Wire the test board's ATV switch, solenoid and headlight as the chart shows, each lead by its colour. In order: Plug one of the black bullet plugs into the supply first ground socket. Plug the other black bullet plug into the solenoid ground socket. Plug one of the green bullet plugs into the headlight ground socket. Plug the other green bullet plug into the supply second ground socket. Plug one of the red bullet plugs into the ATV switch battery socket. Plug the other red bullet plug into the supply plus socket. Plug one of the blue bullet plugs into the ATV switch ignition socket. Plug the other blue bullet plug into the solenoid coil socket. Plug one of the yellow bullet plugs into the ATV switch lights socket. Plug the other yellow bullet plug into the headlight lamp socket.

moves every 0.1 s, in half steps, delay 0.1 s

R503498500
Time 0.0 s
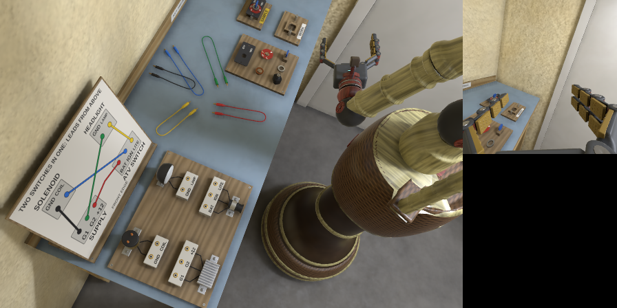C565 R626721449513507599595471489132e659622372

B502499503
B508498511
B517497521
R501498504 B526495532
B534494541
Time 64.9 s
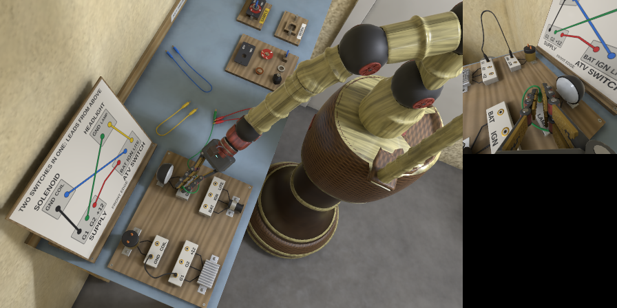C565 R506790345434556449437497578009e600659387

hold
hold
hold
hold
hold
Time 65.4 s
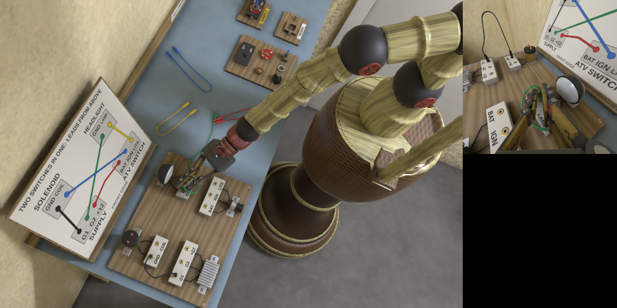C565 R506790345434555449437497578009e599660387

hold
hold
R506512503
R501500501503502494512
R501498501
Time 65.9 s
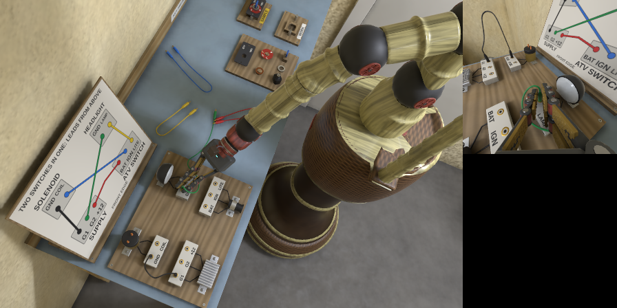C565 R506790345434555449437497578009e599659387

hold
hold
hold
R506492500
R507492502
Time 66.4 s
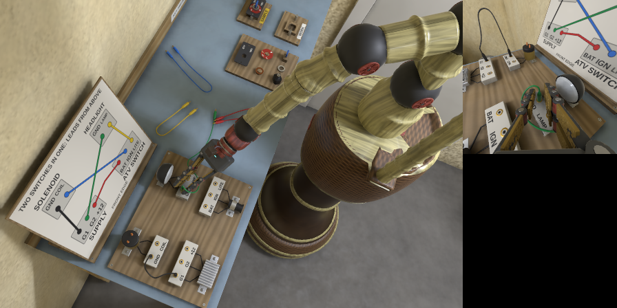C565 R506790345435557450438497578021e600658386

R514482509
R525470518
R544448533503500497500
R560432548507500490500
R570420558518498478500
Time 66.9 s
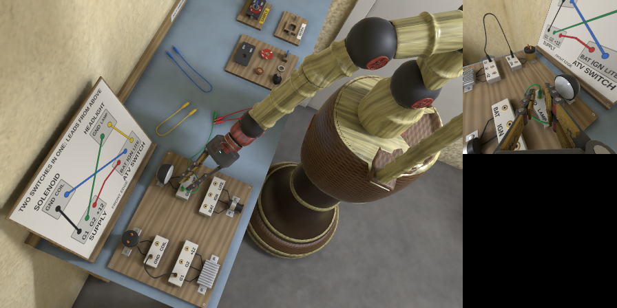C565 R510785348435558451438497578021e604652388

R571424565531496466500
R549448569538492465500
R527476571541488468500
R514496571539486472500
R509502584539480478500
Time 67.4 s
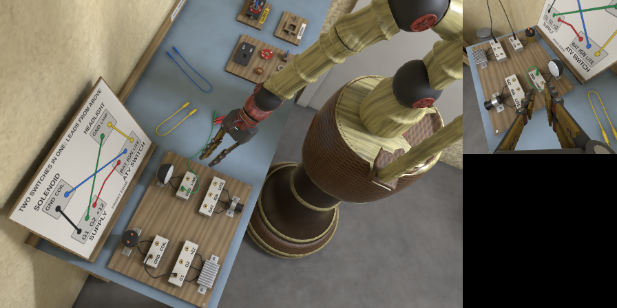C565 R525771364454582466433493574021e610625391

R514510607540470485500
R514518625539458492500
R515526632534452496500
R514534625530454494500
R512542605525460488500e437524547
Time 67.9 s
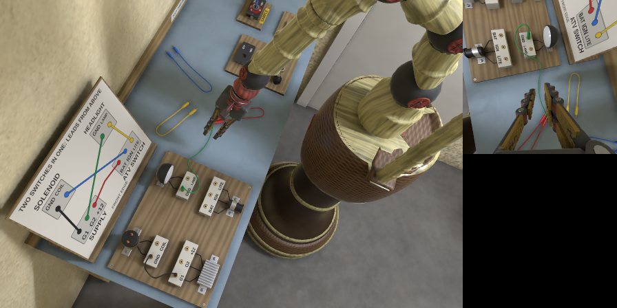C565 R527775390471594484415482549021e595615398

R509550590523464484500
R507550570519470482500
R509552551515478478500
R508550541512484478500
R508544533511488479500
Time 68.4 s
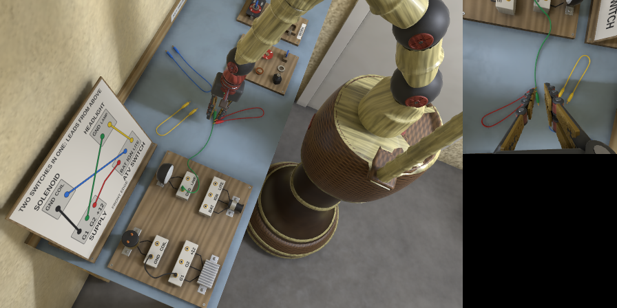C565 R529786411487599494403489519021e579621408

R506532524509492483500
R505516514
R505506506503498497500
R504498502
hold
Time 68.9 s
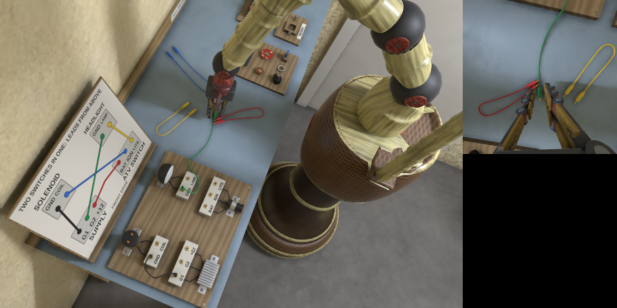C565 R530794416500600499401500513021e571628410

hold
hold
hold
R501498499
hold
hold
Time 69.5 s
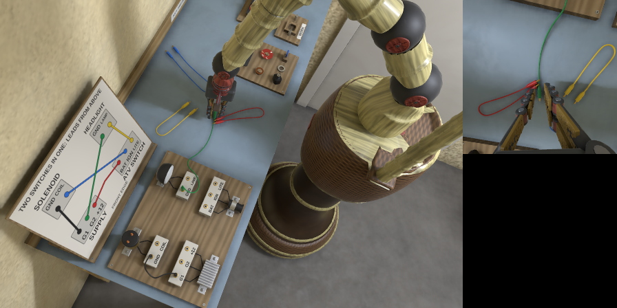C565 R530794416500600500401500513021e571628409

hold
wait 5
R505502514
R507508526
R508516533
R507520529500502500500
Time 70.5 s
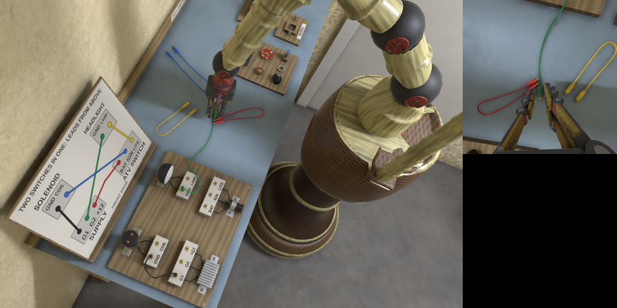C565 R530795418500600500401500513021e571629411

R506524519
R505524509
R503516503
R503508500
R502502490
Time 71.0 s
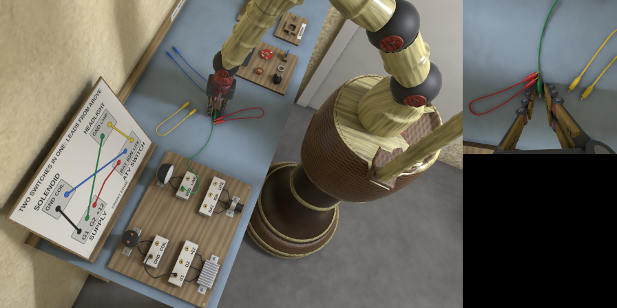C565 R531801422500600500401500513021e568634415

R501498480
R500496473
R498496474
R499500482
R500502492
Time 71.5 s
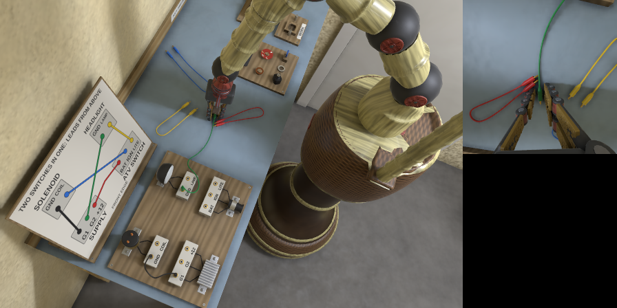C565 R530802418500600500401500513021e567634411

R503502497
hold
hold
R504502499500500500490
R504502499500500500490
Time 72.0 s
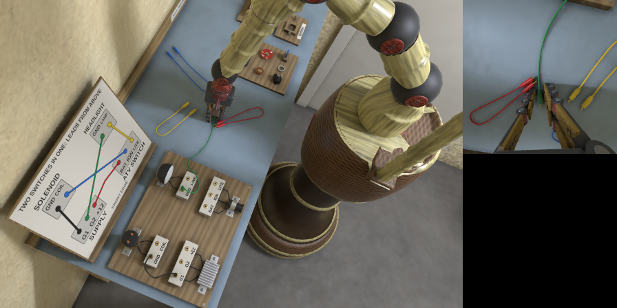C565 R530802416500600500401500513021e567635410

R504502499499500499490
hold
R506500500500500500480
hold
hold
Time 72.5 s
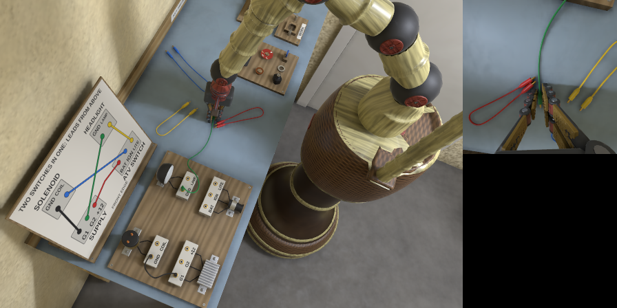C565 R530802416500600500401500513011e567635410

hold
hold
hold
hold
hold
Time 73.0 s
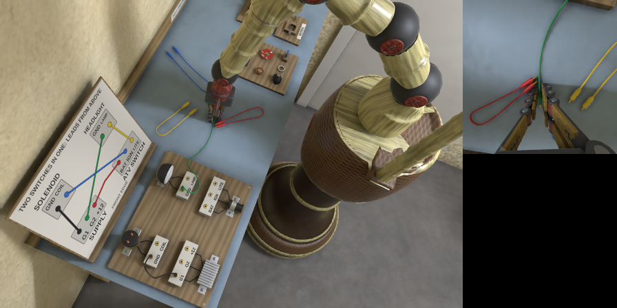C565 R530802416500600500401500513009e567635410

hold
hold
hold
hold
R503480500
R502458496499500501500
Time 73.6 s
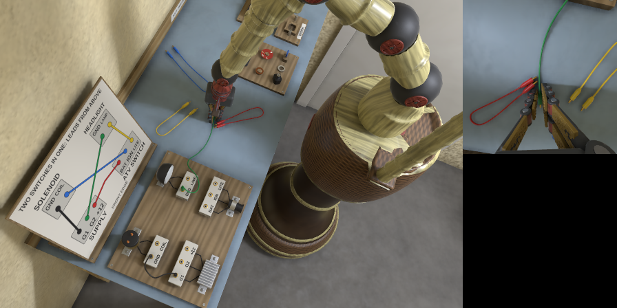C565 R530802416500600500401500513009e567635410

R497424481497502506500
R496402463494504511500
R491390440489508518500
R488394424485510519500
R484404412482510519500
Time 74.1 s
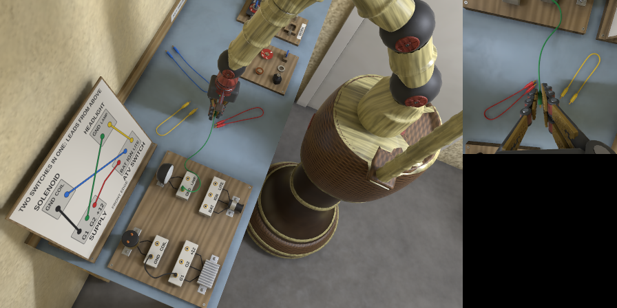C565 R529784409492600497402493516009e578620406

R482412403479510519500
R481424393478510517500
R482432386477510516500
R483446380475510515500
R481454376475510515500
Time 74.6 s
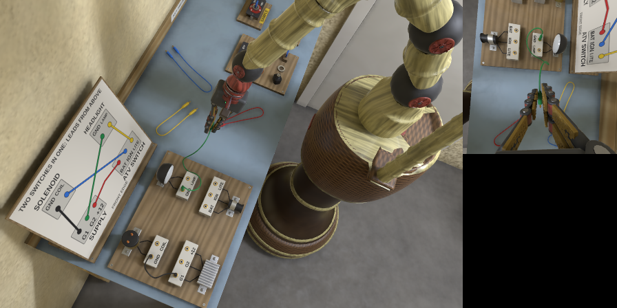C565 R524764384476595483406481527009e594607395

R480468372474510513500
R480476369473510512500
R482488368471508507500
R480496369473506506500
R480506369473506506500
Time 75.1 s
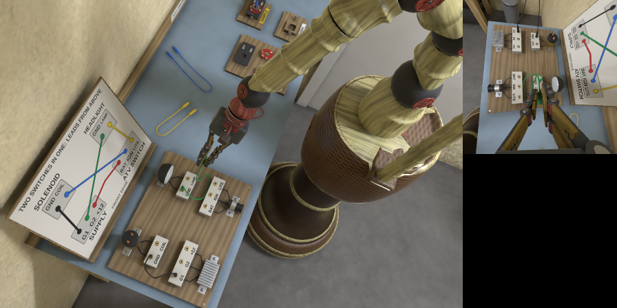C565 R519757351464587466411479540009e601609385

R480510372473506506500
R483516375471506504500
R481520376473506503500
R483530380473504503500
R481540385474504505500
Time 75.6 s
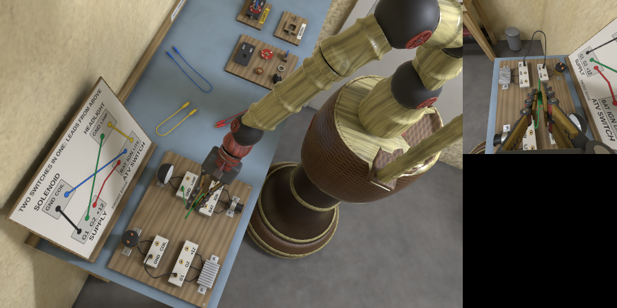C565 R513760319460577450413486548009e599622374

R482552392474502505500
R482558400474502505500
R484566414474502505500
R486570429477500505500
R489558453484500504500
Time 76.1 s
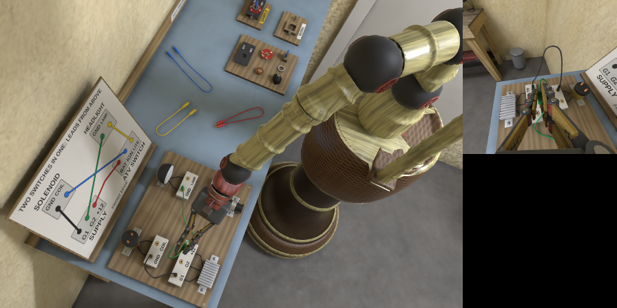C565 R507774292457564436415494552009e592643363

R496540471490500504500
R499520487494500503500
R503512494
hold
hold
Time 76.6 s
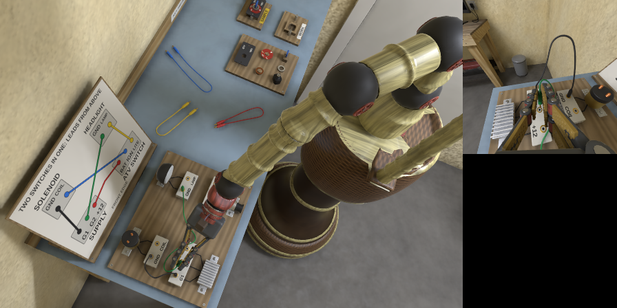C565 R505784285456557431415497552009e588656359

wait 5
R503496500
hold
R503500500
R506508500
R506514500
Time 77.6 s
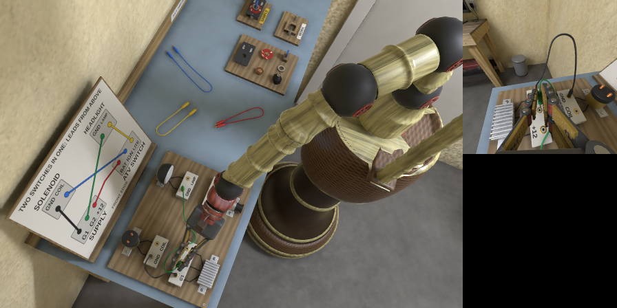C565 R505785284456558431415497552009e588657359

R506512500
R503508500
R503508500
R506508503
R507504507
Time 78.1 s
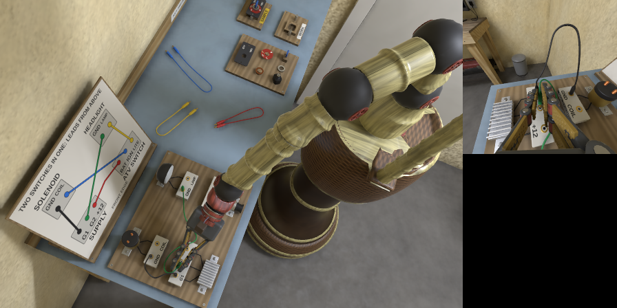C565 R505789284456557431415497552009e587660358

R509500513
R513498518
R516498523
R517500525501500499500
R519502523
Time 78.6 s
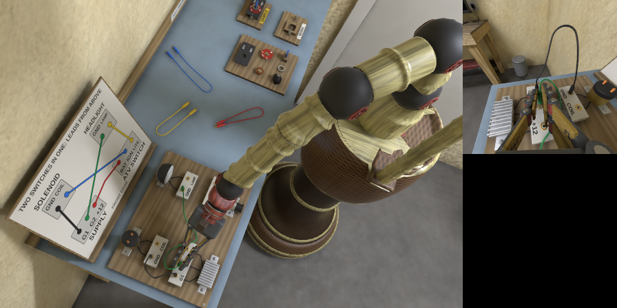C565 R506788286455556430415497552009e587660359

R515506519
R511512512
R510520507
R508526506
R508530506
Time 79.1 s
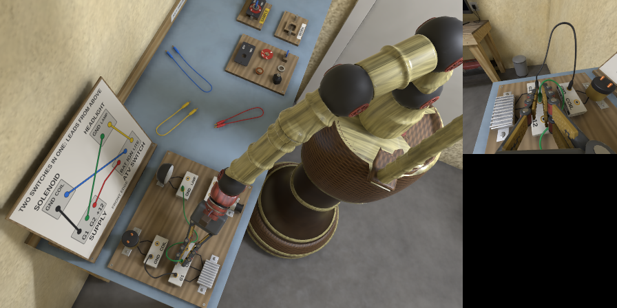C565 R508788288455555430414497552009e587660360

R508532506
R508530506
hold
hold
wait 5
R506510503
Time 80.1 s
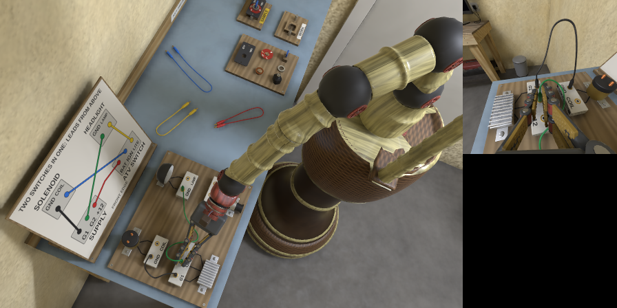C565 R508790288455555429414497552009e586662360

R501500501504502496512
R500496500
hold
hold
hold
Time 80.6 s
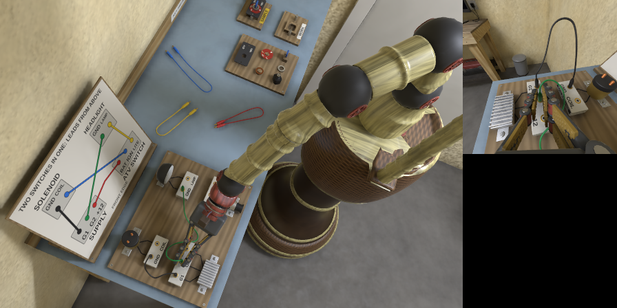C565 R508790288456557430415498552011e586660360

R504494502501500501500
R507492505
R514482515
R520470528
R533450548
